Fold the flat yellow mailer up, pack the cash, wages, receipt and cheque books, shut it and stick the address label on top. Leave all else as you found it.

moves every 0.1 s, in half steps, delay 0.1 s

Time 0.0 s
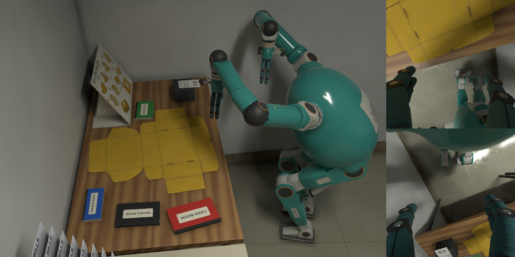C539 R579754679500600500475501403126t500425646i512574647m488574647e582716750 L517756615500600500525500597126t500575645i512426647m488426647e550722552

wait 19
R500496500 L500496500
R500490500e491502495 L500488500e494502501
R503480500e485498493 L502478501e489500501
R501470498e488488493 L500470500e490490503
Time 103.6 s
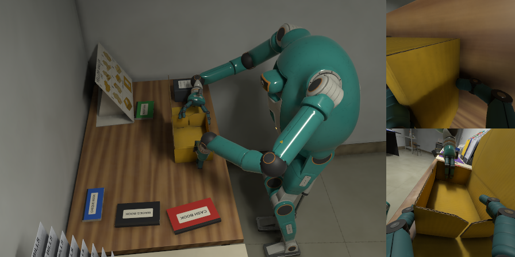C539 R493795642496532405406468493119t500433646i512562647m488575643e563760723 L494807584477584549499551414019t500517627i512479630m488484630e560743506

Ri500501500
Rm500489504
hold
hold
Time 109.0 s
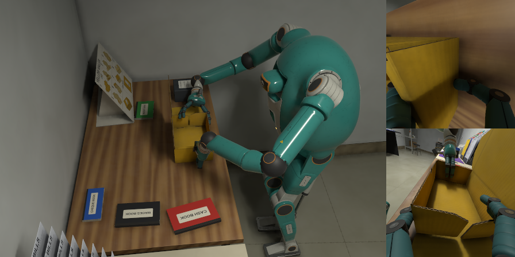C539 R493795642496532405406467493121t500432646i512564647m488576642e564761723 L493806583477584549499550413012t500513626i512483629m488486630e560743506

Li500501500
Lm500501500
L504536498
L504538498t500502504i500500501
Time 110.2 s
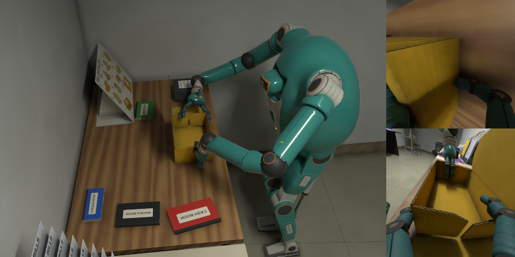C539 R493795642496532405406468493121t500432646i512564647m488576642e564760723 L493807584478584550499551414018t500516627i512476630m488485631e560743506

R502514501i500503500m500490505
hold
hold
Rt500504501i500498500m500487505
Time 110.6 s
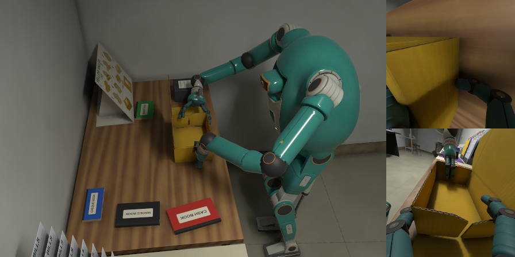C539 R493794642496532406405469493123t500432646i512566647m488577643e564760723 L493807584477584550499551414018t500516627i512475630m488485631e560743507

Rt500508501i500494501m500484505
Rt500511502i500490501m500480505
R499516502
R499516502t500507502i500496501m500483505
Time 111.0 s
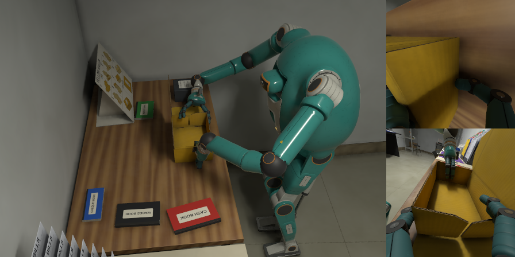C539 R494794642496532405405469493117t500435646i512561648m488575643e564760723 L493807584477584550499551414018t500516627i512475630m488485631e560743507

Rt500504501i500501500m500487504 L508548496
Rt500502500i500504499m500489504
Rt500501500i500504499m500490504 L509546495496500499500
Rt500501500i500504499 L508546493493500500500
Rt500501500m500490503 L509544492493502500500
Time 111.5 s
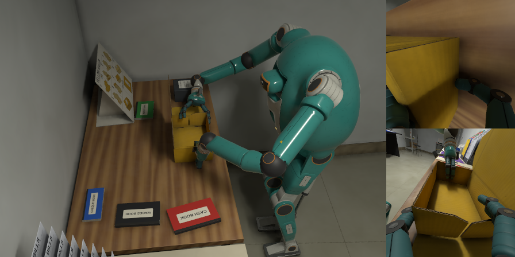C539 R493794642496532405405469493116t500434646i512560648m488573644e563760723 L493807584477584549499550414018t500515627i512475630m488485631e560743507

Rt500500501 L509542489491502498500
Rm500490503 L509542489490500500500
Rt500501500m500491503 L507542488490500500500
Rt500501500i500501500 L508542486490500500500m500502499
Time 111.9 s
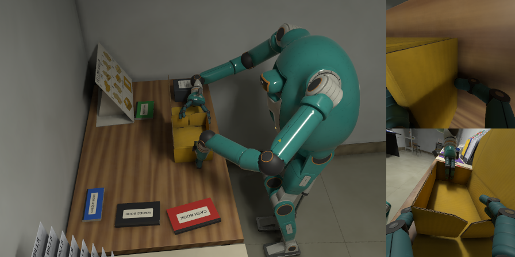C539 R493794642496532405405469493118t500432646i512562647m488573644e564760723 L493807584478587545499545411017t500514628i512476630m488485631e558742508

R496502499500500500500 L496502499500500500500
hold
hold
L501506498t500499500m500502499
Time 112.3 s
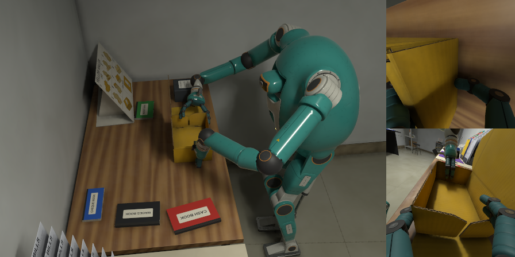C539 R493794642495533406406467493118t500432646i512563647m488569645e564760724 L492807583479588544499544410015t500515628i512479630m488486630e557742508

Lm500502499
Lt500497499m500503499
L506526495i500502500
Rt500501500i500501500 L513550490497500500500t500496498i500503499m500504498
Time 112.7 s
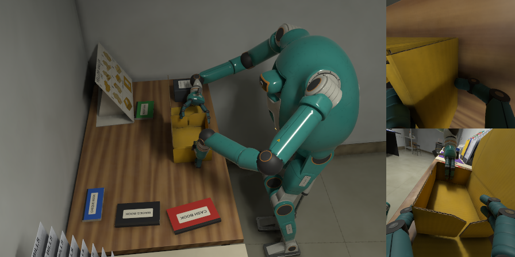C539 R492793642496532405405468493116t500432646i512563647m488566646e563760723 L492807583478587544499545411014t500514628i512480630m488486630e558742507

L515560487496500499500t500498500i500502500m500503499
L517556485492500497500t500500501
L517552485491500495500
Ri500502500m500500501 L515550484491502498500
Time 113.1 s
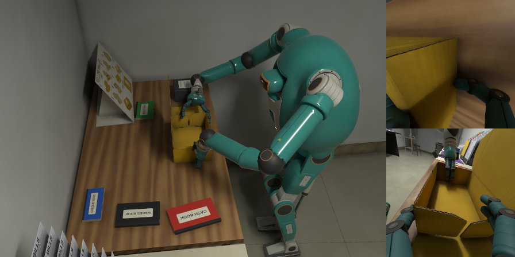C539 R493794642496532405405468493116t500433646i512564647m488566646e564760723 L492808583478589541499542409015t500514627i512477630m488486630e557742509

Rt500501500i500499500m500497501 L513546483
Ri500502500m500499501 L512544481496500502500
L512542481m500502499
Ri500499500m500496501 L511542483t500504502i500507500m500497500
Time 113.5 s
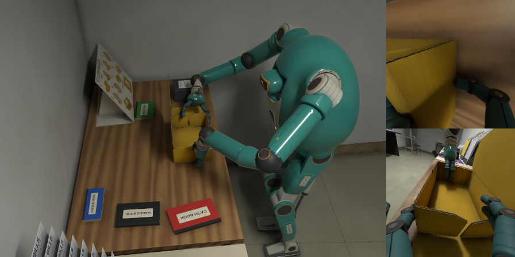C539 R493794642496532405406468493117t500433646i512565647m488568646e564760723 L493808583479590538500539408015t500514628i512477630m488486630e556741509

Li500508500
R497502498500500500500 L497502498500500500500i500509500m500497500
Li500509499m500498500
Li500507499m500499500
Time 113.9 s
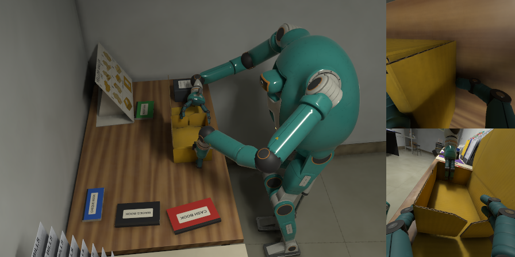C539 R493794642496532405406467493116t500433645i512564647m488567646e564761723 L493807583482591536501537407017t500517630i512483631m488483631e555741510

Lm500501500
Lm500501500
Li500501500
hold
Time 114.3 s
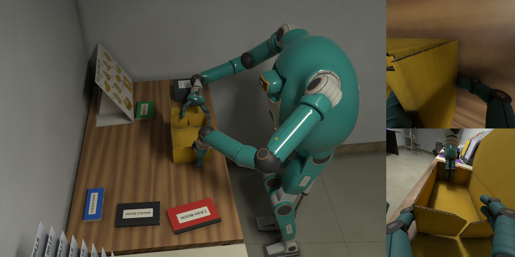C539 R493794642496532405406467493115t500432645i512564647m488566646e564760723 L492807583480590537500538408015t500518630i512487630m488483630e556741509

L504514495i500499500
L510536487500502503500
L515550481501502506500i500498500
L514548478
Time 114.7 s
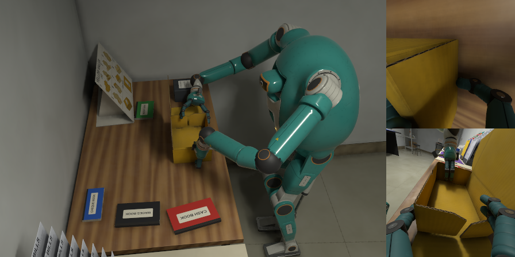C539 R493793642495532405406467493115t500433645i512564647m488566646e564760723 L492808583477590538499539408016t500517629i512485631m488483630e556742509

hold
L513546483
R498504499
Lt500502501
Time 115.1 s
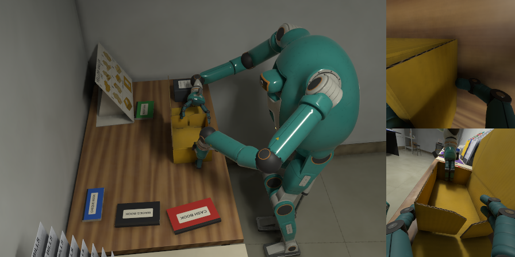C539 R493794642496532405406467493115t500433645i512564647m488566646e564760723 L492809583478590537499537407016t500516629i512482631m488483630e557742509

Ri500503500m500500501 Li500503499
Lt500503501
L513542483i500504499
L513534483t500503502
L513526483
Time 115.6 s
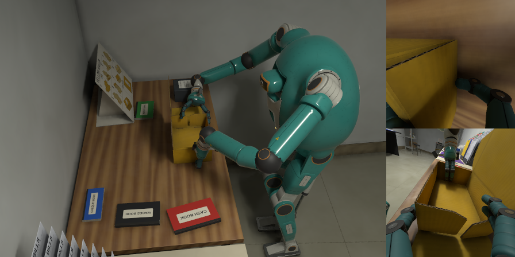C539 R493794642496532405406467493118t500433646i512567647m488568646e564760723 L493809582478591536499537407016t500516628i512483631m488483630e556742509

Ri500497500m500495501 L509516485t500504502
L507508488500500500500
L502502494489500494500
L497496500477498487500
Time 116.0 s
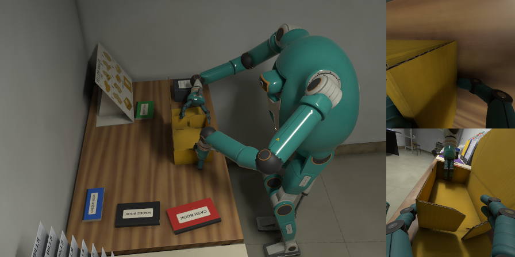C539 R493794642496532405406467493116t500432645i512564647m488567646e564761723 L494808580480592534500535406018t500519630i512485630m488483630e557741508

L494492505467496480500t500499500
R502496504m500498501 L492490507463494476500t500498499i500499500
R508484509t500499500i500503499m500501500 L494492505463494479500i500498500
R511462509t500496500i500506499m500505500 L496494502472496484500t500494499i500504500m500505500
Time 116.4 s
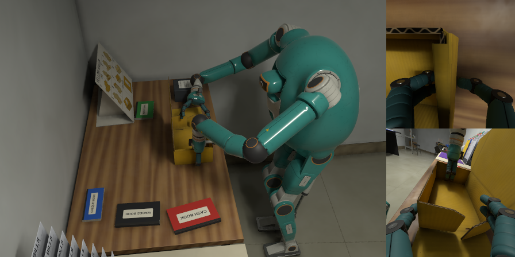C539 R493793643496532405406467493114t500433645i512564647m488565647e564760724 L493806581494599510507511401017t500519630i512485630m488483630e546736518

R506434505t500495500i500507500m500506500 L499498502486498492500
R500422500509494505500t500508500i500492500m500492500 Lt500500499m500505500
R497428500526482515500t500515500i500488500m500488500 Lt500502500i500504500m500505500
R497444500542472524500 Li500500501m500505500
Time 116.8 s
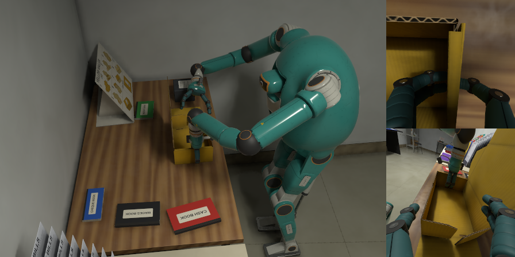C539 R494776644499541409408463485107t500437646i512561647m488561647e561751731 L492805581499600501509501400010t500516629i512489630m488489631e541734525

R494462501550466531500t500508500i500489500m500490500 Li500499500m500505500
R494472501554464534500t500504500i500488500m500489500 Lm500505500
R497474500556464533500t500504500i500488500m500489500 Lt500496498i500503498m500502498
R497474500556464533500t500505500i500489495m500489497 Lt500488494i500510496m500507495
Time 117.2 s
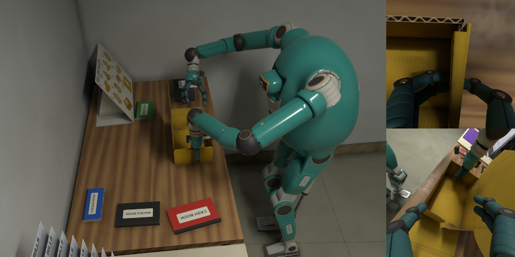C539 R493770645506570428425456451088t500445646i512549647m488551647e551738731 L492805581499600501509501400010t500518630i512489630m488493631e541734525

R496476502554466534500t500507500i500488489m500489491 Lt500481488i500515492m500512491
R497476500551468532500t500508499i500488485m500488486 Lt500481487i500514491m500514490
R498480499543472526500t500509495i500496493m500492489e459448471 Lt500481488i500515491m500516490
R498488499531480519500t500509492i500497494
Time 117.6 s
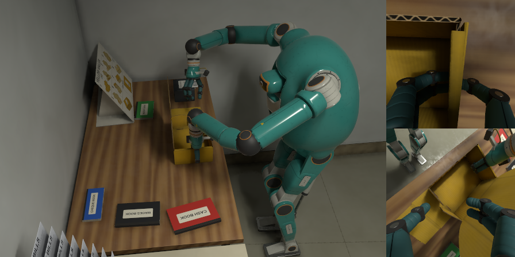C539 R492765646500592461451466420064t500453645i512533635m488535636e539725726 L492805581499600501509501400004t500514628i512492629m488493630e541734525

Rt500509489m500498496
R500502500504498501500t500505493
Rt500503495
Rt500503496
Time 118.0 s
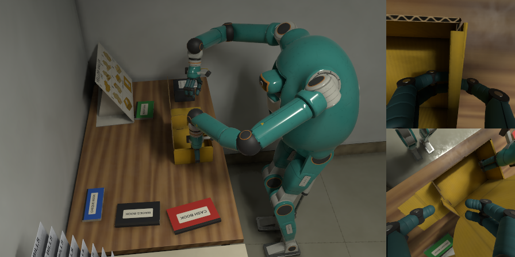C539 R492764646496596471458472414051t500464635i512532631m488532631e536720724 L492805581499600501509501400004t500513629i512492630m488493630e541734525

Rt500503497
R496506499500496500500t500504501i500496499m500496499
R486518499502488501500t500500499i500500499m500501500
R471534498503476502500t500500498m500501500
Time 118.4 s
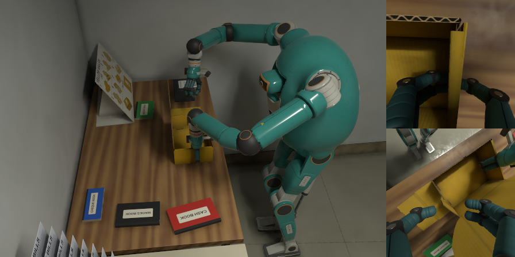C539 R490765646497596472461473412046t500467632i512530630m488530630e535720722 L492805581499600501509501400004t500513629i512492630m488493630e541734525

R452552496505460506500i500502500
R440568497508450509500
R432578496510446510500
R442582496508452509500
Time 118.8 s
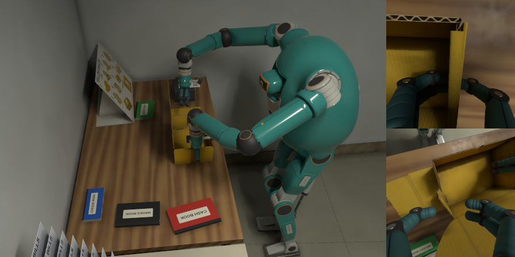C539 R478779645502597476495476403048t500467630i512532630m488532630e530725712 L492805581499600501509501400004t500513629i512492630m488493630e541734525

R464580498505470506500
R484574498502486504500
R498566496
R509548489 Li500516489
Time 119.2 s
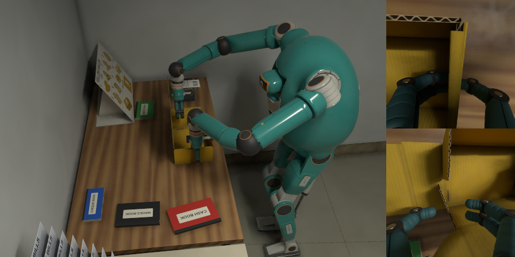C539 R474795645503598479510478403048t500467630i512532630m488532630e529731705 L492805581499600501509501400004t500513629i512492630m488493630e541734525

R517524478
R521504466
R518500461
R508494476
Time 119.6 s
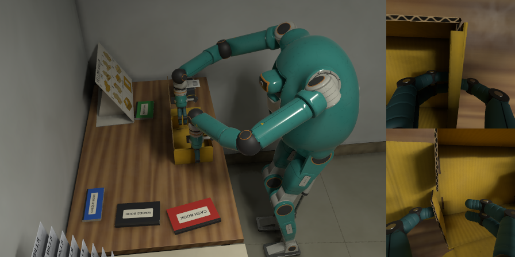C539 R477798639502598479510479403048t500467630i512532630m488532630e529733704 L492805581499600501509501400004t500513629i512492630m488493630e541734525

R494480511
R488458531
R492434524
R496426512e491458515
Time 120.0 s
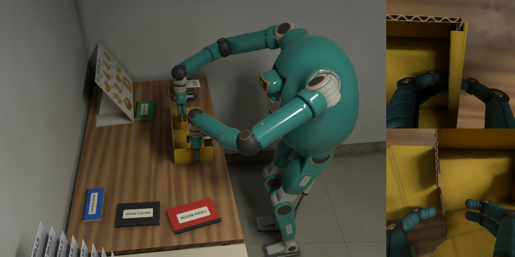C539 R476789642502598479510479403048t500467630i512532630m488532630e529729706 L492805581499600501509501400004t500513629i512492630m488493630e541734525

R500442503
R500466500
R500486500
R499496502
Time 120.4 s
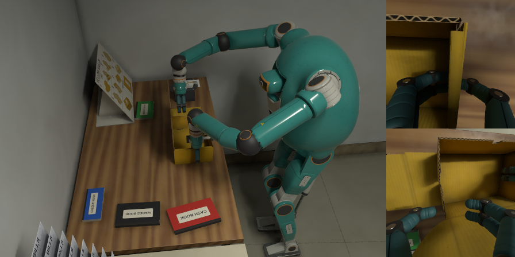C539 R476780642502598479510479403048t500467630i512532630m488532630e528725707 L492805581499600501509501400004t500513629i512492630m488493630e541734525

hold
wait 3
R498500499
hold
hold
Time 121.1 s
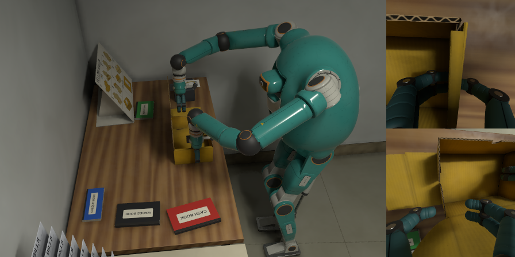C539 R476780642502598479510479403048t500467630i512532630m488532630e527724707 L492805581499600501509501400004t500513629i512492630m488493630e541734525

hold
R508502519 L500504487
R515506539 L499504472
R521510559501500498500 L499504459498500499500
R524510567 L498504453
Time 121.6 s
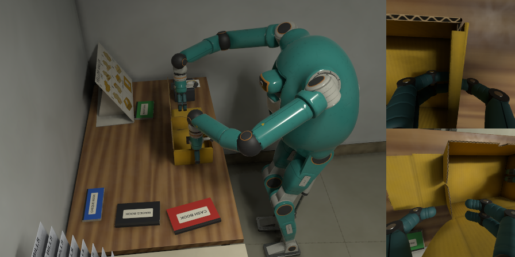C539 R477781646502598479510479403048t500467630i512532630m488532630e529725711 L492805579499600501509501400004t500513629i512492630m488492630e542734524

R522508560502500501500 L498504453
R517508546 L498504453
R509506525 L497504452
R502502507 L498504450t500482488i500517488m500516490
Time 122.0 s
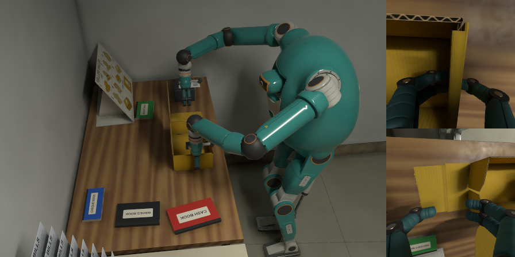C539 R483783660502598480510480403048t500467630i512532630m488532630e536725722 L492805568499600501509501400004t500513629i512492630m488492630e546733516

L498504450
L498504453
L497506458
L500506464
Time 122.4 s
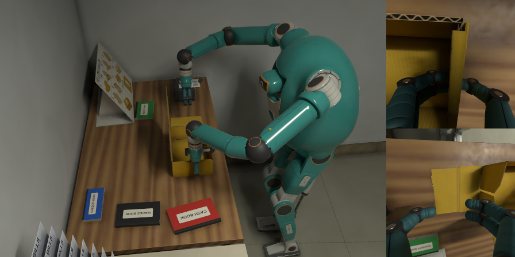C539 R483783660502598480510480403048t500467630i512532630m488532630e536725722 L492805558499600501509501400004t500513629i512492630m488492630e549731511

L500506477
hold
hold
L500500500500500500500
hold
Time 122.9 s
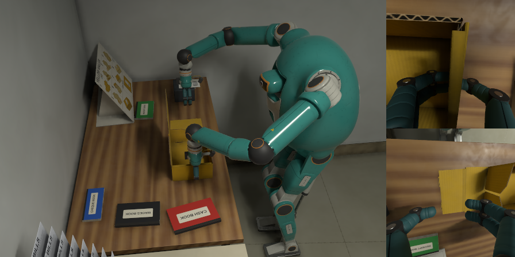C539 R483783660502598480510480403048t500467630i512532630m488532630e536725722 L491805555499600501509501400004t500513629i512492630m488492630e549731510

hold
hold
Lt500485491i500515490m500514492
L500502497t500493496i500507496m500506497
L501504496t500501500i500499500m500499500
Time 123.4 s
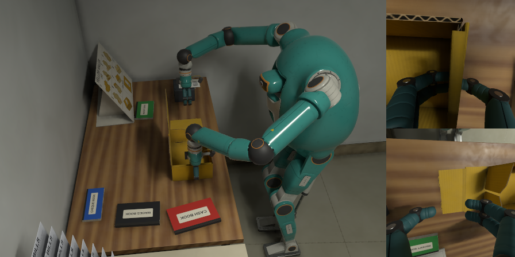C539 R483783660502598480510480403048t500467630i512532630m488532630e536725722 L491805555499600501509501400004t500513629i512492630m488493630e550731510

L501506496t500502500i500498500m500498500
Lt500503500i500497500m500497500
Lt500504500i500496500m500496500
Lt500510501i500488501m500487500
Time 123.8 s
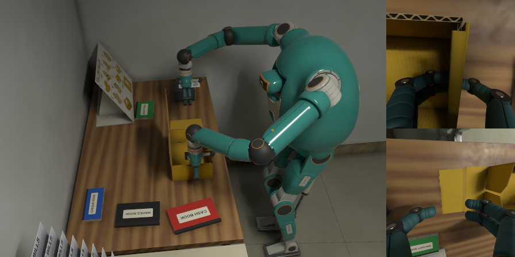C539 R483783660502598480510480403048t500467630i512532630m488532630e536725722 L491806555499600501509501400008t500516629i512490630m488490631e550731510

Lt500512500i500483500m500483499
Lt500508500i500487500m500487500
Li500493500
hold
